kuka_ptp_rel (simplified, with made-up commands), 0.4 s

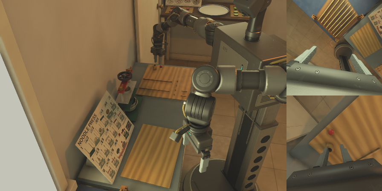R joints 80 87 -140 55 -34 30 43, 186 -826 81, 0 0 -100, -52 85 0, 37. L joints -39 142 44 95 -77 36 135, 516 391 472, 0 0 -100, 0 -100 0, 110. Torso joints 834. Base. Camera 831 888 1168, -22 -76 -61, -95 31 -4

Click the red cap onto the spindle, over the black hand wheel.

R: PTP_REL {A1 -30.34, A2 -3.67, A3 16.56, A4 -8.32, A5 15.02, A6 7.04, A7 8.33}
L: PTP_REL {A1 0.06, A2 -0.08, A3 0.00, A4 0.09, A5 -0.01, A6 -0.03, A7 0.01}
